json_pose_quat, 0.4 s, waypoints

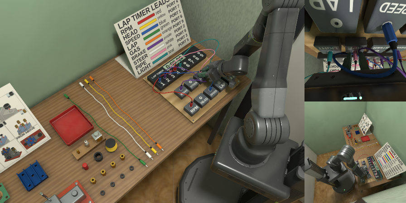R 378 -305 61, 69 -13 -71, 18 98 0, 20. Base. Camera 235 557 1042, 24 -50 -83, -89 -45 1
{"arm": {"position": [0.378, -0.305, 0.061], "rotation": [0.378, 0.084, 0.921, -0.034], "gripper": 0.020}, "base": [0.000, 0.000, 0.000]}

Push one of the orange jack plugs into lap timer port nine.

{"arm": {"position": [0.361, -0.301, 0.084], "rotation": [0.339, 0.085, 0.936, -0.031]}}
